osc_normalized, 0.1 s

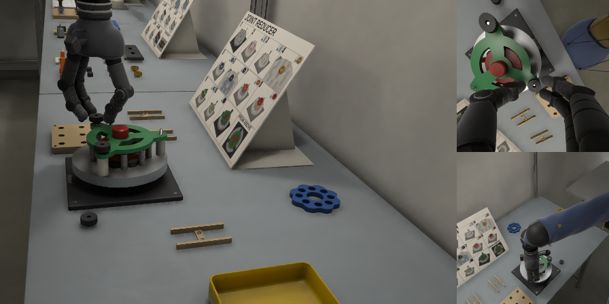R 472 -410 120, 0 1 -100, -57 82 1, 27, tips 0 -25 177, 15 24 178, -15 24 178. Base. Camera 141 -1259 450, 56 72 -41, 81 -58 8

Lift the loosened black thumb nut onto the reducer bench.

[-0.005, -0.003, -0.002, 0.000, -0.003, -0.277, 0.64, 0.000, 0.000, 0.000, 0.000, 0.000, 0.000, 0.000, 0.000, 0.000, 0.000, 0.000, 0.000]
